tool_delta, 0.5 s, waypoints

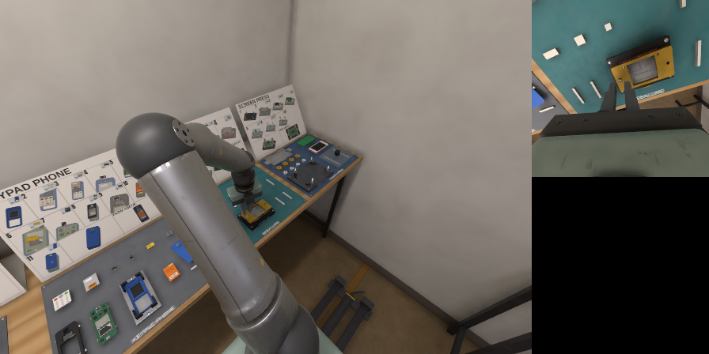R -72 631 523, 0 100 0, 88 0 47, 13. Base. Camera 707, 0 67 75, 100 0 0

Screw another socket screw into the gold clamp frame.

R500500487500500500500
